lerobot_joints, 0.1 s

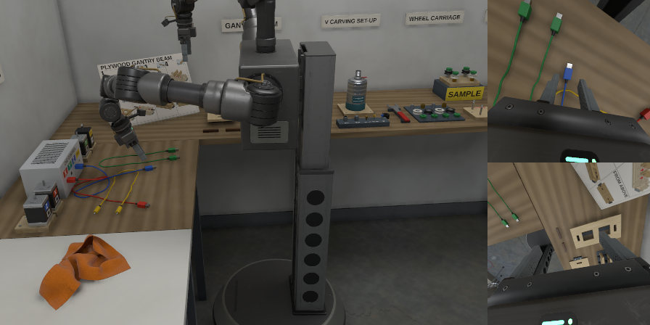R joints -6 134 15 117 -72 41 132, 372 -469 1164, 0 0 -100, 0 -100 0, 110. L joints 98 -7 -115 63 -68 42 4, 504 -33 908, -38 -15 -91, -37 93 0, 37. Torso joints 713. Base. Camera 88 1452 1628, 3 -89 -45, -100 -2 -3
{"right_j1.pos": -5.8, "right_j2.pos": 134.1, "right_j3.pos": 15.3, "right_j4.pos": 116.7, "right_j5.pos": -72.2, "right_j6.pos": 41.3, "right_j7.pos": 132.0, "right_grip.pos": 100, "left_j1.pos": 97.9, "left_j2.pos": -7.4, "left_j3.pos": -114.6, "left_j4.pos": 63.1, "left_j5.pos": -68.4, "left_j6.pos": 42.3, "left_j7.pos": 4.5, "left_grip.pos": 33, "t1.pos": 713.2, "forward.pos": 0.0, "left.pos": 0.0, "turn_left.pos": 0.0}

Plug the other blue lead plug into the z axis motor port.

{"right_j1.pos": -5.8, "right_j2.pos": 134.1, "right_j3.pos": 15.3, "right_j4.pos": 116.7, "right_j5.pos": -72.2, "right_j6.pos": 41.3, "right_j7.pos": 132.0, "right_grip.pos": 100, "left_j1.pos": 95.1, "left_j2.pos": -7.4, "left_j3.pos": -114.7, "left_j4.pos": 63.5, "left_j5.pos": -66.9, "left_j6.pos": 39.4, "left_j7.pos": 5.3, "left_grip.pos": 33, "t1.pos": 713.3, "forward.pos": 0.0, "left.pos": 0.0, "turn_left.pos": 0.0}
